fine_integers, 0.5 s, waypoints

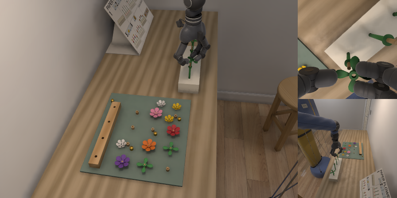R 637 -280 154, -1 0 -100, -55 -84 0, 23, tips 0 -25 159, 15 20 160, -15 20 160. Base. Camera 427 575 817, 31 -63 -71, -92 -39 -6
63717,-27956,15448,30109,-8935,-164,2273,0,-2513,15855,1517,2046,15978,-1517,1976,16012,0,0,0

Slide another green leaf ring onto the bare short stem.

64441,-27593,14911,30112,-8948,-149,816,0,-2278,15758,1517,1791,15882,-1517,1769,15896,3,5,2
